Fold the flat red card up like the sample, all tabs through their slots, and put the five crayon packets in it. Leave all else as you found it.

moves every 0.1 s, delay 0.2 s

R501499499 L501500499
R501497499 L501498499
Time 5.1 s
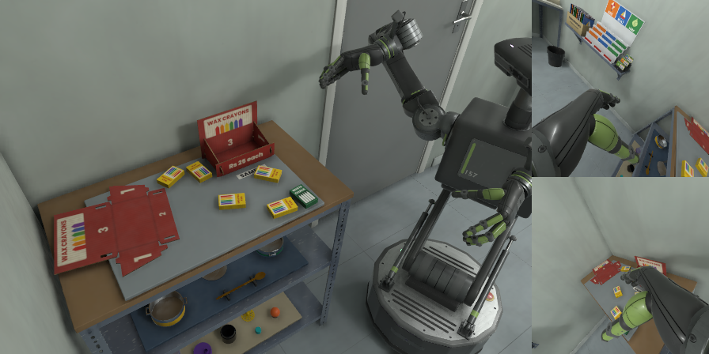C543 R552640488461554426412502548096t515488623i521606624m504606625r487607622l472604602e601651578 L615679408411544513509489599096t515512623i521394624m504394625r487393622l472396602e700678368

R501493499e500494500 L500493499e500494500
R501487498e500487500 L500487499e500487500
R500482498e500482500 L501482499e500482500
R500477499e500479499 L501478498e500480500
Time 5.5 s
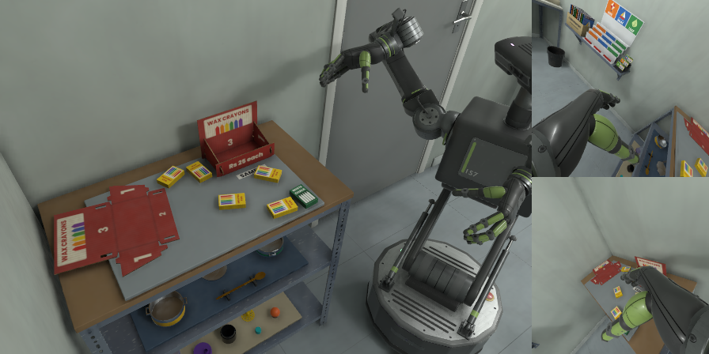C543 R552637488461554426412502548096t515488623i521606624m504606625r487607622l472604602e601648578 L615676409411544513509489599096t515512623i521394624m504394625r487393622l472396602e700675369

R501474499e501477499 L500474498e500477500
R501477499e501478499 L500477499e500478500
R501480499e500480500 L501480500e500480500
R501480499e499480500 L501481499e500481500
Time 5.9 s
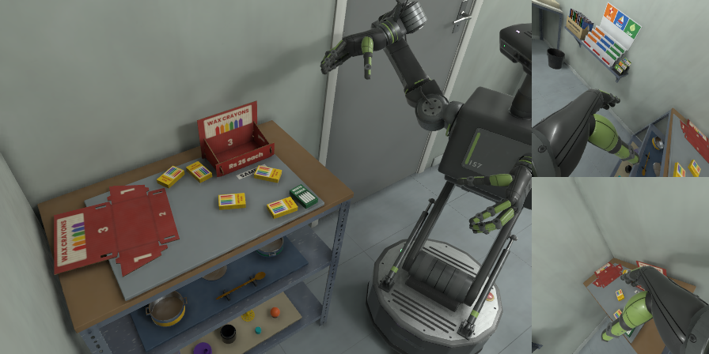C543 R552627488461554426412502548096t515488623i521606624m504606625r487607622l472604602e601638578 L615666408411544513509489599096t515512623i521394624m504394625r487393622l472396602e700665369

R500477498e500478500 L501478499e500479500
R500477498e500478499 L501478499e500478500
R501478499e500480500 L501478499e500479500
R501480499e499481500 L501480499e500481500
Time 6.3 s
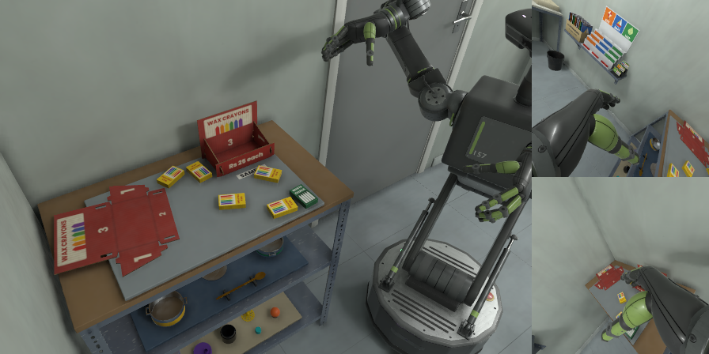C543 R551618488461554426412502548096t515488623i521606624m504606625r487607622l472604602e601629577 L615656408411544513509489599096t515512623i521394624m504394625r487393622l472396602e700656369

R501479499e500480500 L501480499e500480500
R501480499e500480500 L501480499e500480500
R501480499e500480500 L501480499e500480500
R501479499e500480500 L501479499e500480500
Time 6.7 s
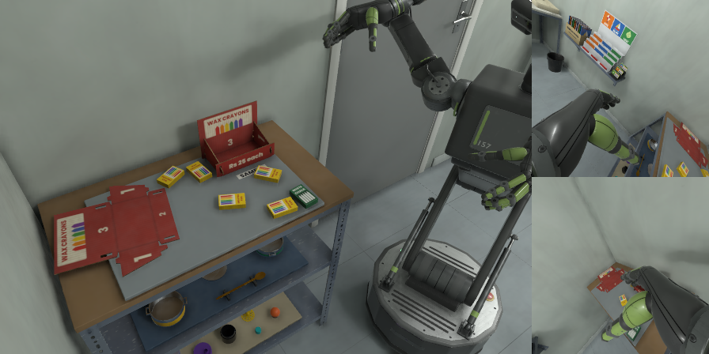C543 R552609488461554426412502548096t515488623i521606624m504606625r487607622l472604602e601620578 L615648408411544513509489599096t515512623i521394624m504394625r487393622l472396602e700647369

R501478499e500480500 L501479499e500480500
R502480499e500481500 L501481499e500481500
R502484499e499484501 L501485499e500483500
R501490499e498489502 L501490499e501488499
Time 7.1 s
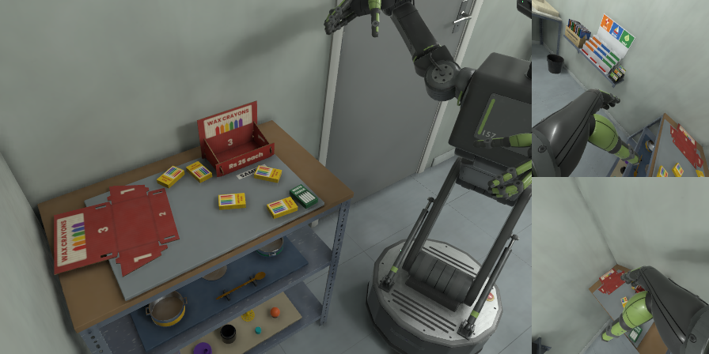C543 R552600488461554426412502548096t515488623i521606624m504606625r487607622l472604602e601611578 L615639408411544513509489599096t515512623i521394624m504394625r487393622l472396602e700638369

hold
hold
hold
hold
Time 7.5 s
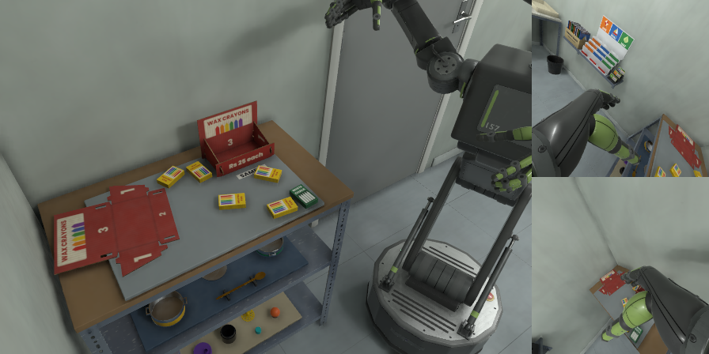C543 R551598488461554426412502548096t515488623i521606624m504606625r487607622l472604602e601609578 L615637408411544513509489599096t515512623i521394624m504394625r487393622l472396602e700635368

hold
Lt501500500i500499500
Lt524485503i501491496m500495499r500499500
Lt552455494i502480490m500483497r499490497l499497498
Lt556427475i505465476m500470490r498480491l496495496
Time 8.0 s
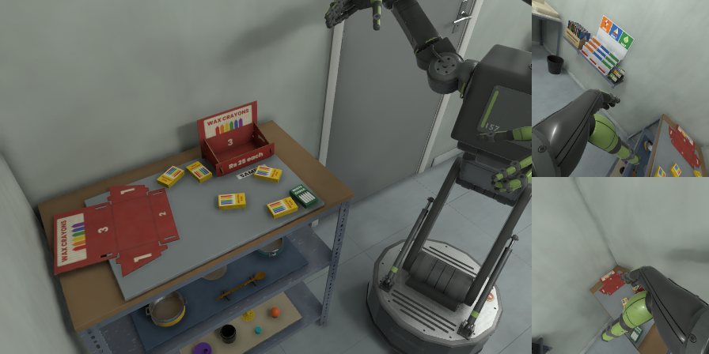C543 R551598488461554426412502548096t515488623i521606624m504606625r487607622l472604602e601608578 L615637408411544513509489599096t531504625i522390623m504390625r487392621l472396602e700635369

Lt527413457i505469475m500464481r496475486l491488490
Lt492429459i503484485m500473482r496475482l489482483
Li501495494
Lt486486493i500501501m501497497r499496496l497496496
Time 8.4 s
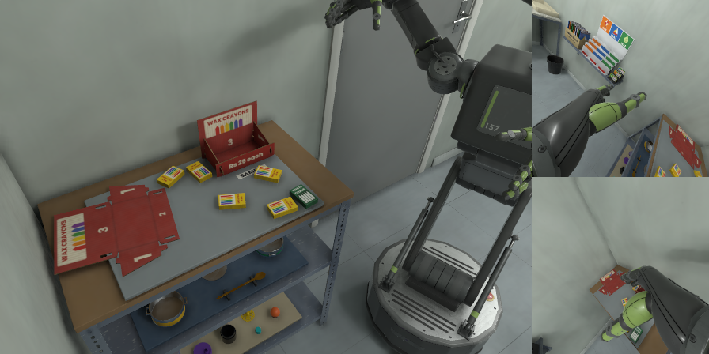C543 R551598488461554426412502548096t515488623i521606624m504606625r487607622l472604602e601608578 L615637408411544513509489599038t570407580i526357598m504350606r483361604l462382591e700635368

Lt494500502i495516515m500513510r500504504l499498498
Lt494514509i490547529m499556521r501530517l501513510
Lt486529511i492576525m500595496r504578509l507551515
Lt475540505i496574510m502585462r507592469l515576490
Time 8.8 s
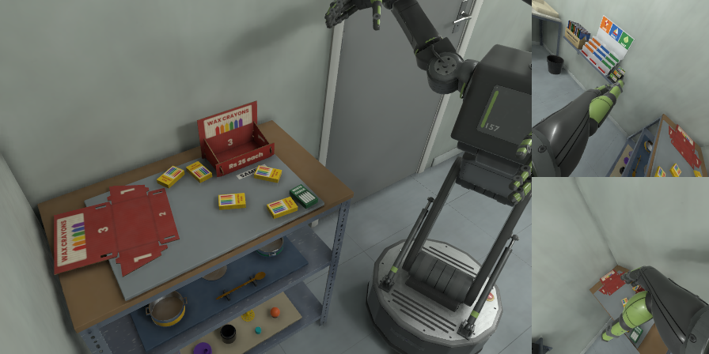C543 R551598488461554426412502548096t515488623i521606624m504606625r487607622l472604602e601608578 L615637408411544513509489599016t558404582i521377615m504371619r483369610l461383592e700635368

Lt469540494i500546498m504545454r506562450l514562460
Lt477528493r503520461l514525460
Lt488514495i501506498l504503481
Lt496503498i501505499m500500495r500500494l501501494
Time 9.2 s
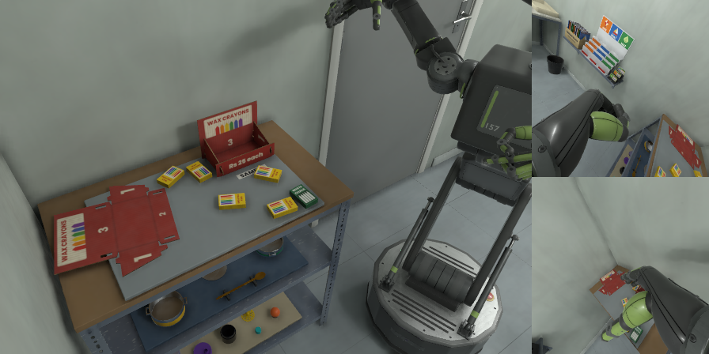C543 R551598488461554426412502548096t515488623i521606624m504606625r487607622l472604602e601608578 L615637408411544513509489599000t524453582i517450625m506456578r490461571l478462565e700635368

Rt502501500i500501500 Lt498502499r500499496l500500496
Rt524515503i501509496m500505499r500501500 Lr500499497
Rt552545494i502520490m500517497r499510496l499503498 Li500499500
Rt556573475i505535476m500530490r498521491l496505496
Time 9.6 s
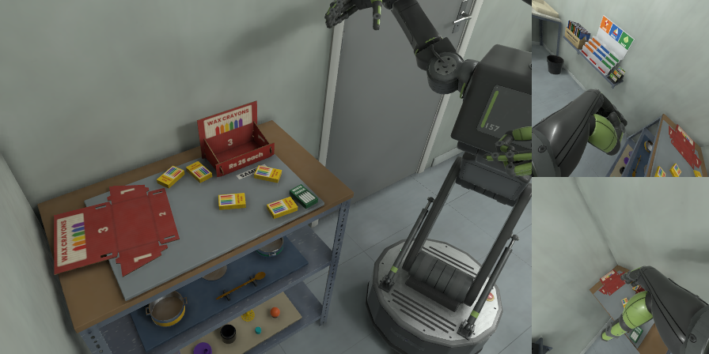C543 R551598488461554426412502548096t531497625i522610623m504610625r487608621l472604602e601608578 L615636408411544513509489599000t521455581i518453624m506456574r490460566l478462560e700635368

Rt526587457i505531475m500536481r496525487l491512490
Rt491571459i503516485m501527482r496524483l489518483
Ri501505494
Rt485515492i500499501m500503497r499506495l497504496
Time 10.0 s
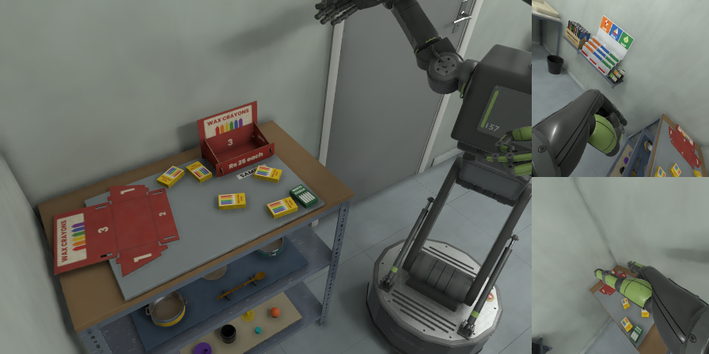C543 R551598488461554426412502548044t574586585i526643598m504648608r484635607l464615594e601608578 L615636408411544513509489599000t521456580i518452624m506456574r490460566l478462560e700635368

Rt494500502i495484515m499488509r500497503l499502498
Rt494485510i490453529m499447521r501466519l501487510
Rt487471512i492424525m500407498r505420509l507449515
Rt476460504i496426510m502415463r507409468l515424490
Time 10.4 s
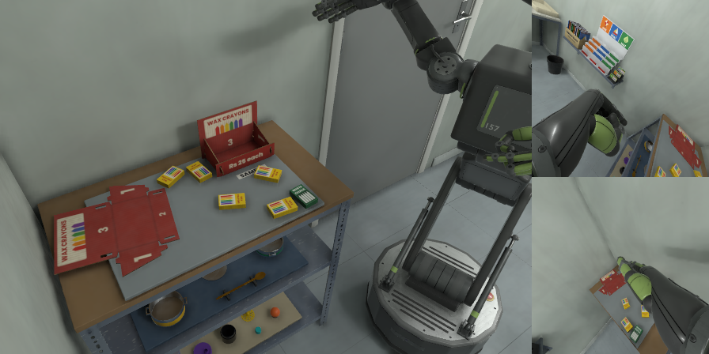C543 R551598488461554426412502548006t555591585i518611622m503613624r483618617l461612597e601608578 L615636408411544513509489599000t521456580i517452624m506456574r490460566l478462560e700635368

Rt471460494i500454498m503452451r505440449l514438460
Rt479472494i501479496r502482459l514475460
Rt487485495i501494498l504497481
Rt494495498r500501494l501499494
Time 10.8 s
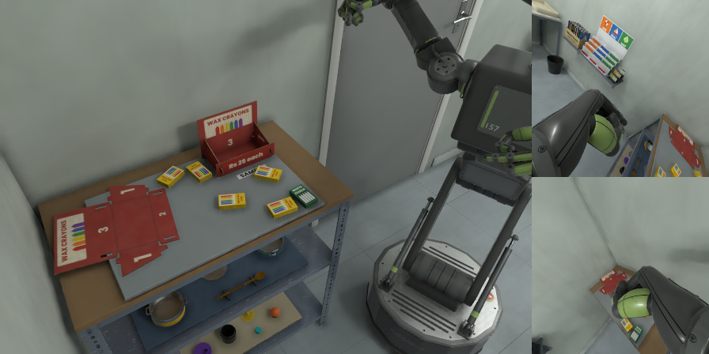C543 R551598488461554426412502548000t526547583i517550625m506544576r490540570l478538565e601608578 L615636408411544513509489599000t521456580i517452624m506456574r490460566l478462560e700635368

Rt497498498i500501500l500500496 B501500499
Ri500498500 B504502495
Ri500497499l500501498 B508505489
Ri500498499 B514508481
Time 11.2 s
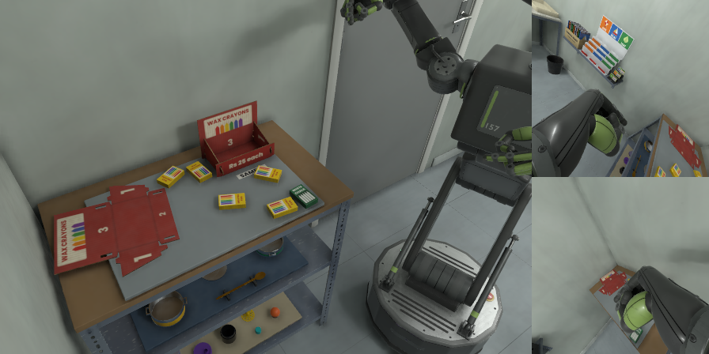C543 R551598489460554426413502549000t521544580i517548624m506543575r490541566l478538560e601608578 L614636408411544514510489599000t521456580i517452624m506456574r490460566l478462560e699635368

Ri500501500 B520511474
Ri500499500 B526514467
Ri500499500 L499501497 B530516461
Ri500499500 B535518455
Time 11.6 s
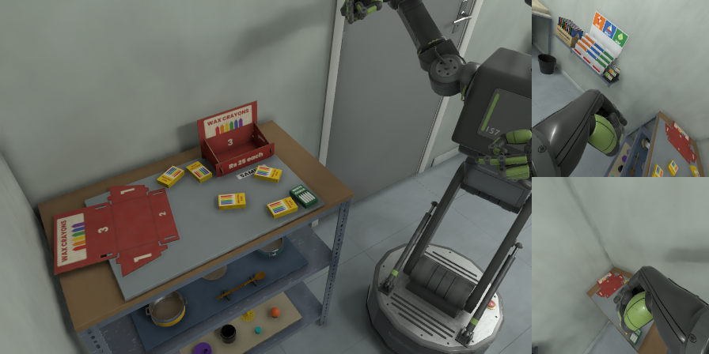C543 R550598489454554430417502556000t521544580i517547624m506543575r490541566l478539559e607608574 L605636403413544522519489598000t521456580i517452624m506456574r490460566l478462560e689635357

Ri500502501 B540521449
B544523443
B548524438
B552525433
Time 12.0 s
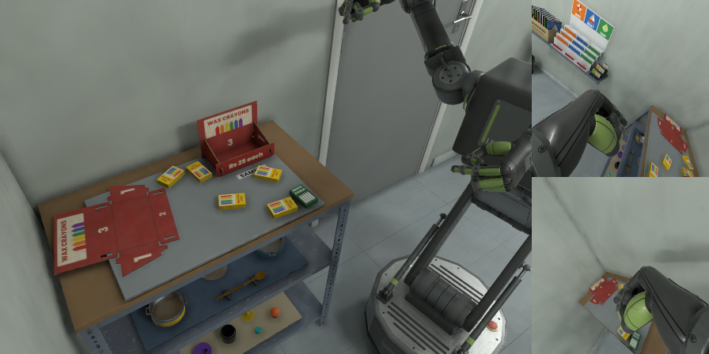C543 R548598490444554437426502567000t521544580i517548624m506543575r490541566l478539559e617608565 L591636398416544534532489594000t521456580i517452624m506456574r490460566l478462560e664635338

B555527429
B558529426
B560529423
B562530421
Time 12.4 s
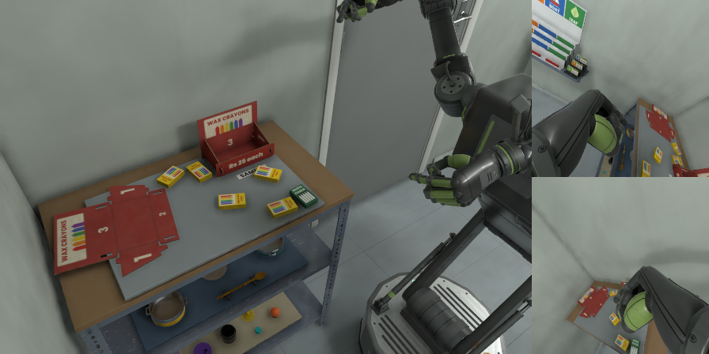C543 R545598492432554450442502581000t521544580i518548625m506543575r490541566l478539559e628608551 L567636392426544551552489585000t521456580i517452624m506456574r490460566l478462560e626635319

B563531419
B564531418
B565531417
B565531417
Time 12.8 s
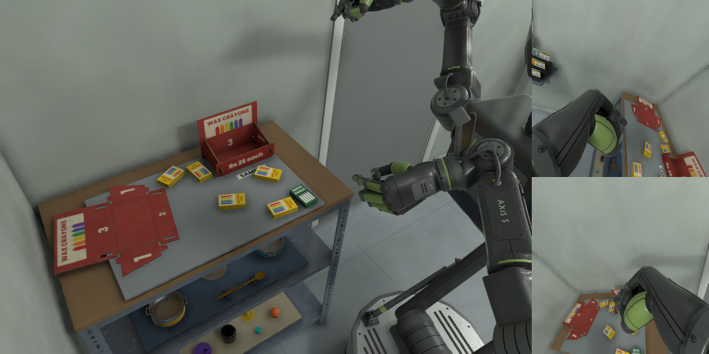C543 R542597494422554469464502593000t521544580i518548625m506543575r490541566l478539559e637608532 L539636393440544568571489570000t521456580i517452624m506456574r490460566l478462560e578635307

B564531418
B563530420
B562529422
B559529424
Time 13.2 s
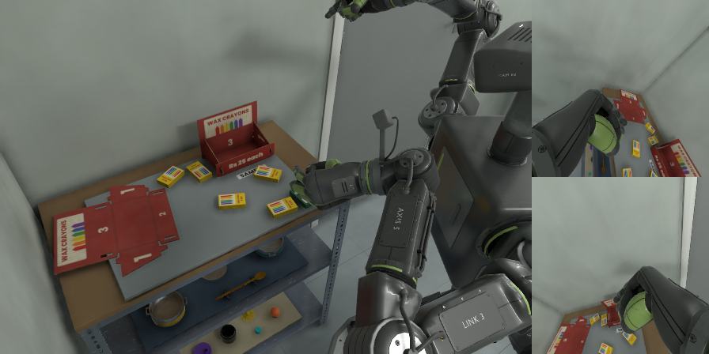C543 R539597498417554489489502599000t521544580i518548625m506543575r490541566l478539559e641608510 L511637401459544580586489550000t521456580i517452624m506456574r490460566l478462560e527635308

B556528427
B553526431
B550525436
B546524441
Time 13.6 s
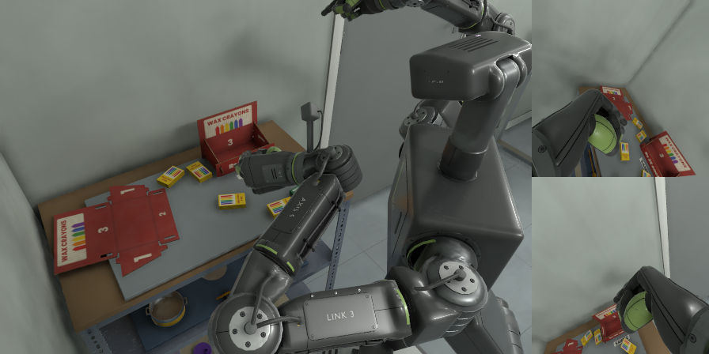C543 R538598503417554510514502599000t521544580i518548625m506543575r490541566l478539559e640608491 L486637415481544588596489527000t521456580i517452624m506456574r490460566l478462560e484635320

B542522446
B538519451
B533517457
B528515464
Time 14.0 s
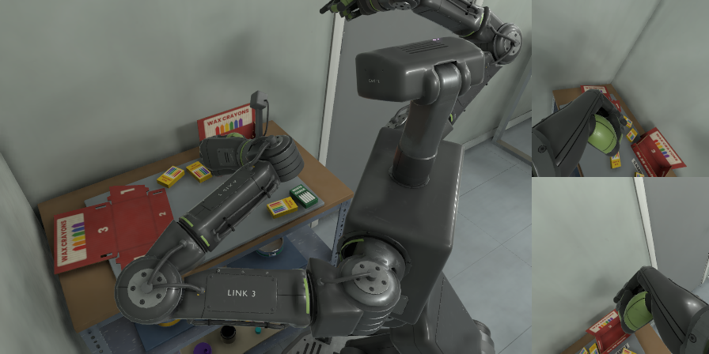C543 R537598505419554522528502596000t521544580i518548625m506543575r490541566l478539559e636608477 L473637426494544590599489512000t521456580i517452624m506456574r490460566l478462560e453635335

B523512470
B517509477
B512507484
B506504492
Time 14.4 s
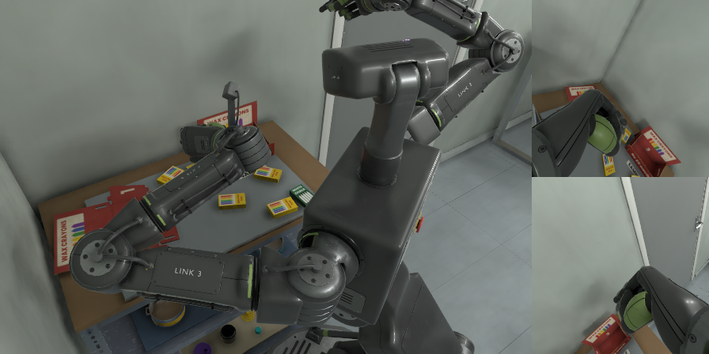C543 R538598507422554530537502593000t521544580i518548625m506543575r490541566l478539559e634609469 L466637435502544590599489503000t521456580i517452624m506456574r490460566l478462560e438635345

hold
hold
R502499499
hold
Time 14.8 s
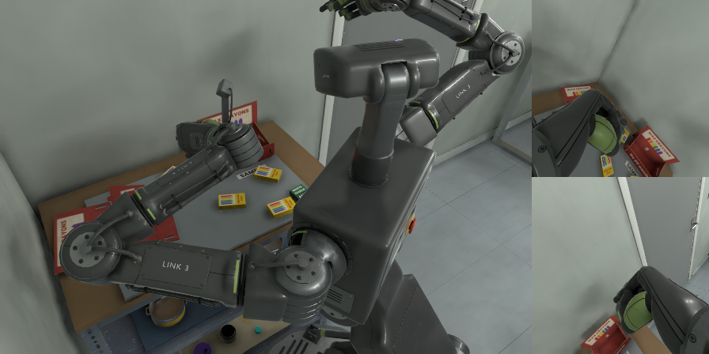C543 R538598507422554531538502592000t521544580i518548625m506543575r490541566l478539559e633609468 L466637436504544590599489501000t521456580i517452624m506456574r490460566l478462560e435635347

hold
hold
hold
hold
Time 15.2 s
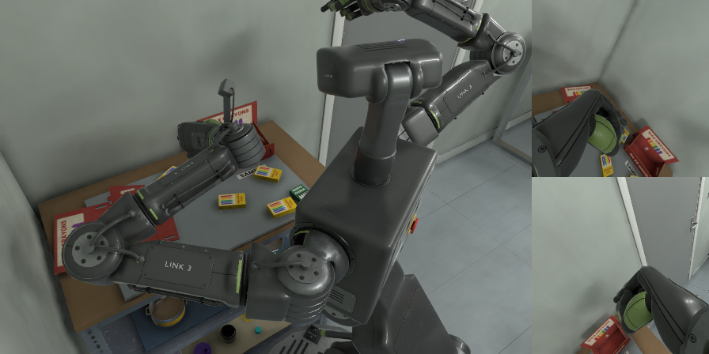C543 R538598508422554531538502592000t521544580i518548625m506543575r490541566l478539559e633608468 L466637436503544590599489502000t521456580i517452624m506456574r490460566l478462560e435635347

hold
Re499502504
Re496505511
Re494508516
R498501499500499500500e494510517 L499501499
